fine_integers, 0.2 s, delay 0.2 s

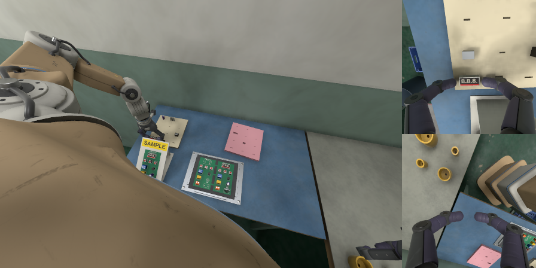R 318 -291 201, 0 0 -100, -74 67 0, 18, tips 0 -18 130, 0 17 131. L 228 507 16, 0 0 -100, 46 -89 0, 43, tips 0 30 130, 0 -30 130. Base. Head 40 55. Camera 71 48 655, 44 37 -82, 64 -77 0
31821,-29129,20106,12691,-28697,-32,1811,0,-1778,12994,0,1692,13073,22816,50712,1604,-30518,-7398,10,4336,0,3038,12998,0,-2957,13040,0,0,0,6970,9595

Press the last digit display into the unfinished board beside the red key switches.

31804,-29141,20110,12693,-28699,-24,1804,0,-1762,12998,0,1669,13035,22815,50665,1393,-30523,-7392,-54,3689,0,2439,12998,0,-2457,13040,1,-4,-4,6949,9594
